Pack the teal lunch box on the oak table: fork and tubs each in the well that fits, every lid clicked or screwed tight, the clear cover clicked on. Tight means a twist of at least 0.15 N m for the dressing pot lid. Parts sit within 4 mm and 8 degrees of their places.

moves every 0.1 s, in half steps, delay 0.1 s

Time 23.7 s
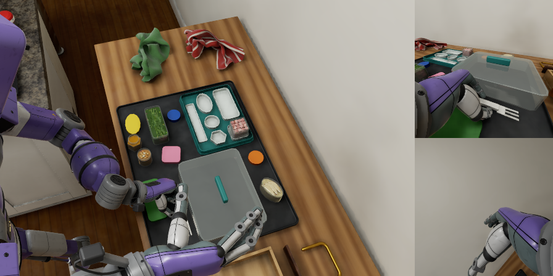C557 R508628304537513592593493464096t515488623i521606624m504606625r487607622e458674214 L488751348547582468442501418015t515474624i515432625m506456575r490460566e402727399

hold
hold
Lt499497500i500502500
Lt499496499
Lt500488497i502511497m500500497r500499498
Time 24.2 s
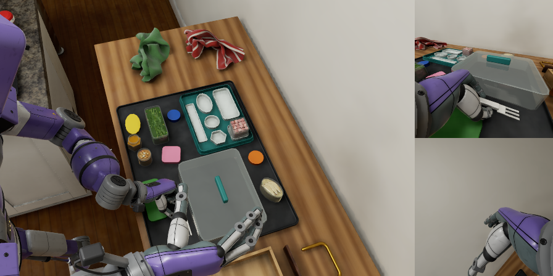C557 R508628304537513592593493464096t515488623i521606624m504606625r487607622e458675214 L488752348547582467442501418014t516474624i515433625m506456575r490460566e402726400

Lt501480494i503518494r500500497
Lt501481494i503518494m500500497
L498500495500506500500t501491498i501507498m500500497r500500497
L495498491499512502500t501498500i500502500m500500497r500500497
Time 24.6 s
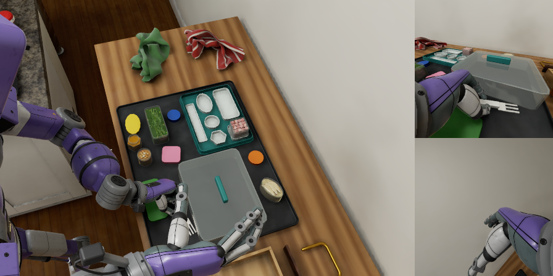C557 R508628304537513592593493464096t515488623i521606624m504606625r487607622e458675214 L488752348547582467442501418002t515465622i517440623m506456572r490460563e402726400

L492498488501522503500i499502500m500500497
L491500486501530503500m500500497r500500497
L491500484503536503500t500498500m500500497
L493498484503536503500t499499500i500501500m500500497r500499498
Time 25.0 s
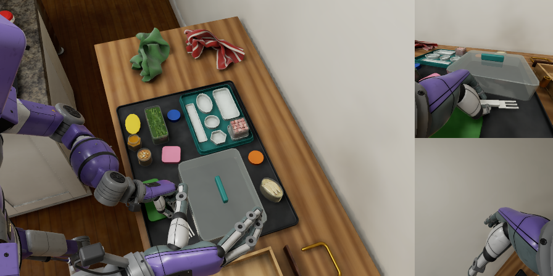C557 R508627304537513592593493464096t515488623i521606624m504606625r487607622e458675214 L486752345539583461429500429003t516466623i516439624m506456568r490460559e401724405

L494498487503538503500m500500499r500498500e509470538
L497500490503538503500m500500501e510468540
L501500492502536501500r500499501e510470534
L502500494502532501500t500499500m500500502r500500502
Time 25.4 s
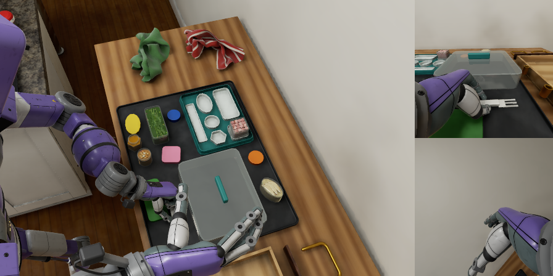C557 R508628304537513592593493464096t515488623i521606624m504606625r487607622e458675214 L484752342526585454413500451004t515466623i516439624m506456566r490458559e403718412

L503500497502526501500t500500501i499500500m500500502r500501502
L505500498501520503500t500501500i499499500m500500502r500501502
L504500500501512503500t500501500m500500503r500501502
Lt500503500r500500502
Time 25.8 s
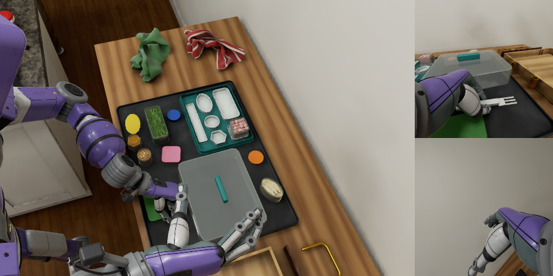C557 R508627304537513592593493464096t515488623i521606624m504606625r487607622e458675214 L485752341518586452406500465004t516466624i515438625m506456568r490459561e404715415

Lt500504501i500498501m500500502r500501505
Lt499499501i500500501m500500504
Lt499497501i500503501
Lt499495500i500505500
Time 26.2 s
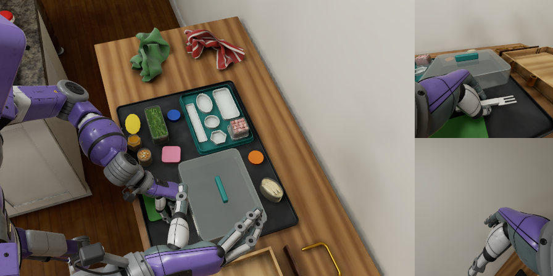C557 R508627304537513592593493464096t515488623i521606624m504606625r487607622e458675214 L485752341517586452405500468007t516469624i515436625m507457571r490460565e405714415

Lt499494500i500506500
hold
Lt500491497i502509497r500500499
Lt501483493i503516493m500500497r500500497
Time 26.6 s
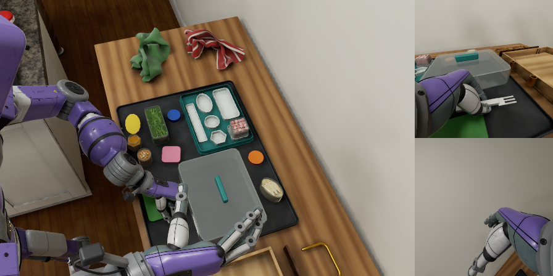C557 R508627304537513592593493464096t515488623i521606624m504606625r487607622e458675214 L485752341517586451405500467003t516466626i515440626m507457574r490460566e405714415

Lt502477490i504522490
Lt501484494i502514495m500500497r500500497
Lt500490497i502509497m500500497r500500497
Lm500500497r500500497
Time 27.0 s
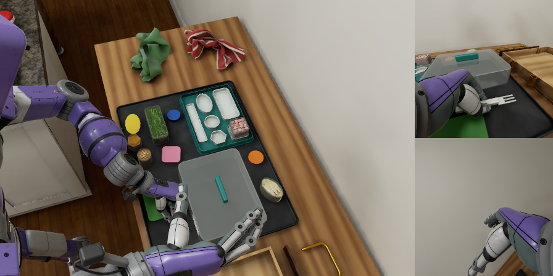C557 R508628304537513592593493464096t515488623i521606624m504606625r487607622e458675214 L485752342517586452405500467001t516464624i516441625m507456571r490460563e405714415

Lm500500497r500500497
Li501510497m500500497r500500497
L500496500
L500476500m500500497r500499498
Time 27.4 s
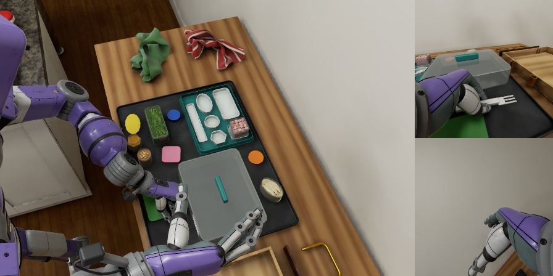C557 R508628304537513592593493464096t515488623i521606624m504606625r487607622e458675214 L485752342517586452405500467001t516465624i516440625m507456568r490460559e405714415

L501450503
L502422507m500500497r500499498e521470517
L502410516e525460523
L507418543i502511496m500499498r500499499e510452536
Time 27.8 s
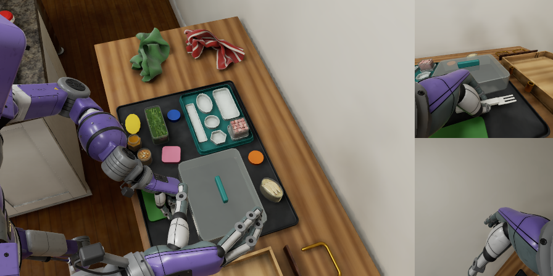C557 R508628304537513592593493464096t515488623i521606624m504606625r487607622e458675214 L485742342517586452406500467001t516465624i516440626m507456564r490459557e407711417

L511436571500498500500r499498499e487448549
L515454594t501489497
L514470600500498500500t501490497i502509497
L515482605i501509497
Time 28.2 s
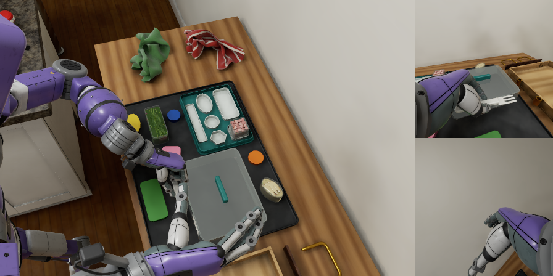C557 R508627304537513592593493464096t515488623i521606624m504606625r487607622e458674214 L487728355517586452406500466002t516465624i516441625m507455563r490457556e406701426

L516490607500498500500
L515496609500496500500
L514500606500496500500t501489497i502511497
L516506607t501490497i502509497e465464523
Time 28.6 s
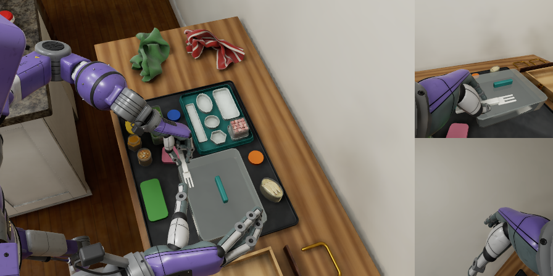C557 R508628304537513592593493464096t515488623i521606624m504606625r487607622e458674214 L490726377518586452406500465002t516465625i516441625m507455563r489457556e396692435

L515512609500496500500e471468519
L515516605t501488496i502512496e478476513
L515520605500496500500t501486495i502514495
L515528605t501484494i502516494
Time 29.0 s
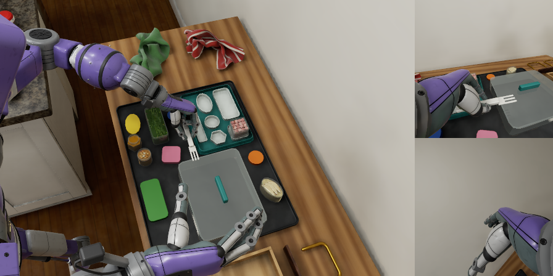C557 R508628304537513592593493464096t515488623i521606624m504606625r487607622e458675214 L494728399519586453407500463002t516465624i516440625m507455563r489457556e390686438

L513538599t502482493i503518493
L512546591501498498500t502480492i503520492
L512554580501496498500t502480492i503521491
L507554552
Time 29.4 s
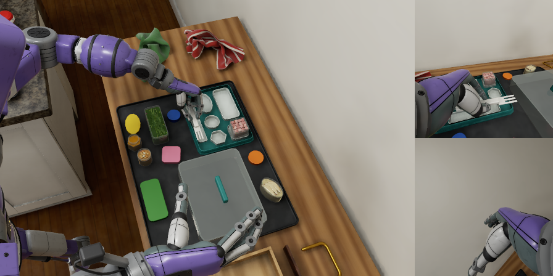C557 R508628304537513592593493464096t515488623i521606624m504606625r487607622e458674214 L497737422520586453408500461001t516464624i516440625m507455563r489457556e391687438

L504546527
L501530509
hold
Lt501486495i502515495
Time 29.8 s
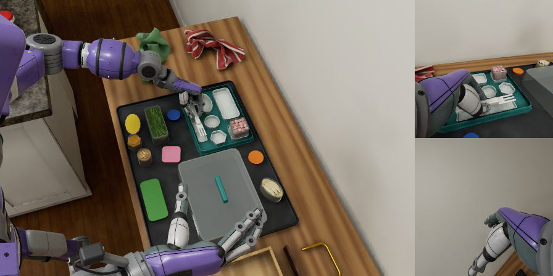C557 R508628304537513592593493464096t515488623i521606624m504606625r487607622e458674214 L498745428521586453408500460001t516464624i516441625m507455563r489457556e392690437

L500500500t501492497i502510497
hold
L503500499504504501500
L504500495505510504500i501510497
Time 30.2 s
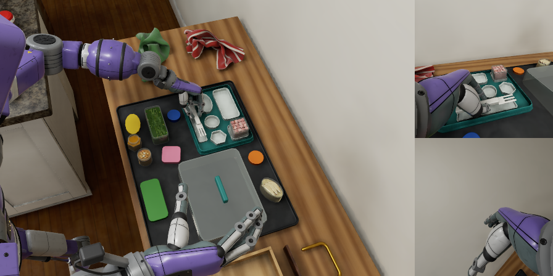C557 R508628304537513592593493464096t515488623i521606624m504606625r487607622e458674214 L498745428521586453408501460002t516465624i516440625m507455563r489457556e392690437

L503502497
L503508499
L500516500
L500520500
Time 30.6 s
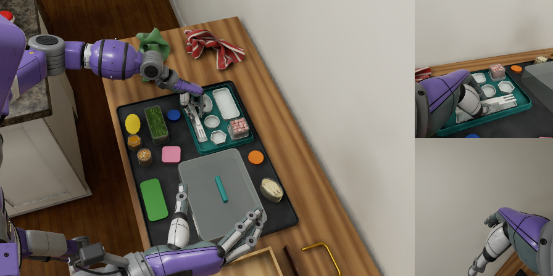C557 R508628304537513592593493464096t515488623i521606624m504606625r487607622e458674214 L499746427517587454407500464002t516465624i516441625m507455562r489457556e394690436

L499520502
L500516500t500493498i501507498
Lt500498499i500503499
L500504500t500501500i500499500
